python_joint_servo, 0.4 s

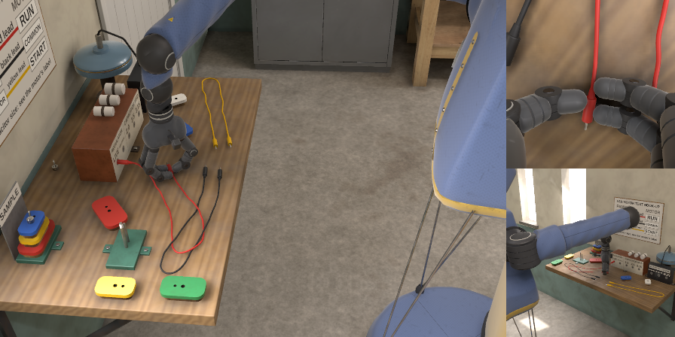R joints 98 10 -114 83 -68 11 121, 819 56 2, -1 0 -100, 74 68 -1, 6, tips 0 -15 159, 15 12 160, -15 14 160. Torso joints 627. Base. Camera 232 1197 1057, 23 -73 -64, -96 -27 -4
arm.servo_j([1.705, 0.174, -1.994, 1.450, -1.189, 0.184, 2.110])
arm.gripper.move(0.006)
arm.move_thumb(0.000, -0.015, 0.159)
arm.move_index(0.015, 0.012, 0.160)
arm.move_middle(-0.015, 0.014, 0.160)
torso.move(0.627)
base.move(0.000, 0.000, 0.000)

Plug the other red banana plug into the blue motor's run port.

arm.servo_j([1.703, 0.173, -1.995, 1.449, -1.189, 0.185, 2.109])
arm.gripper.move(0.000)
arm.move_thumb(0.000, -0.003, 0.152)
arm.move_index(0.015, 0.002, 0.155)
arm.move_middle(-0.015, 0.003, 0.155)
